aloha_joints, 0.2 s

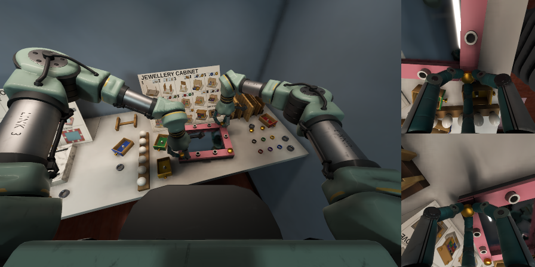R joints 86 17 -98 62 -118 96 58, 615 -120 857, 0 0 -100, -75 66 0, 19, tips 0 -18 146, 15 9 146, -14 10 146. L joints 102 21 -122 115 -110 70 -69, 417 83 858, 0 -1 -100, -76 -65 1, 20, tips 0 17 146, 16 -9 146, -16 -9 146. Torso joints 352. Base. Head 0 50. Camera 104 -1 1382, 64 0 -77, 0 -100 0
[1.787, 0.372, -2.136, 2.006, -1.924, 1.224, -1.197, 0.14, 0.000, 0.017, 0.146, 0.016, -0.009, 0.146, -0.016, -0.009, 0.146, 1.498, 0.293, -1.714, 1.084, -2.064, 1.668, 1.012, 0.14, 0.000, -0.018, 0.146, 0.015, 0.009, 0.146, -0.014, 0.010, 0.146, 0.352, 0.000, 0.000, 0.000, -0.001, 0.873]

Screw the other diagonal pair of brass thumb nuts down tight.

[1.830, 0.348, -2.194, 2.011, -1.883, 1.153, -1.754, 0.04, 0.000, 0.007, 0.142, 0.005, -0.003, 0.141, -0.005, -0.004, 0.140, 1.469, 0.296, -1.647, 1.081, -2.138, 1.717, 1.647, 0.03, 0.000, -0.009, 0.142, 0.004, 0.003, 0.141, -0.005, -0.001, 0.139, 0.352, 0.000, 0.000, -0.001, -0.004, 0.872]
